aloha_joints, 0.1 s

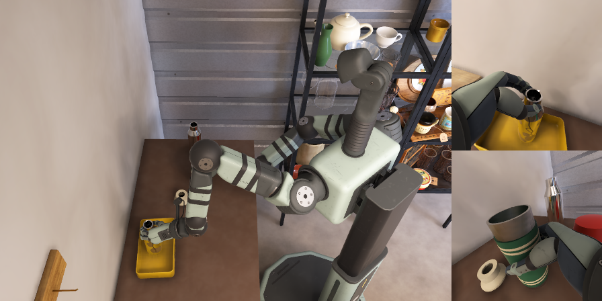R joints 63 -9 64 65 -19 48 -18, 524 245 74, 30 86 -41, 94 -33 1, 68, tips 13 -2 105, 17 82 107, 4 75 107, -10 76 103. L joints 131 32 -46 124 -30 59 51, 397 550 166, 80 1 -60, 1 -100 0, 28, tips 14 -18 104, 20 -58 105, 6 -58 105, -9 -36 47. Torso joints 788. Base. Camera -346 823 1425, 51 -42 -76, -64 -77 0
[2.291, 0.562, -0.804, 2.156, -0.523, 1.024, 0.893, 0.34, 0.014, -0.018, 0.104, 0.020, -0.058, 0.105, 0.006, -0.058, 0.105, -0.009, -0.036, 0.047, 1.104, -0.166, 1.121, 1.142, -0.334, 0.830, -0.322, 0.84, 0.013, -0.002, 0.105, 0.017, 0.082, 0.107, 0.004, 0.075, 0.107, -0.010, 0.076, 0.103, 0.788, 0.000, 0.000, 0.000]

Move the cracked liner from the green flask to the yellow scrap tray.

[2.275, 0.564, -0.818, 2.142, -0.572, 1.006, 0.859, 0.17, 0.014, -0.023, 0.103, 0.020, -0.056, 0.104, 0.006, -0.056, 0.104, -0.009, -0.036, 0.047, 1.103, -0.166, 1.125, 1.140, -0.327, 0.829, -0.320, 0.66, 0.011, 0.025, 0.106, 0.018, 0.071, 0.108, 0.004, 0.063, 0.106, -0.010, 0.070, 0.103, 0.788, 0.000, 0.000, 0.000]
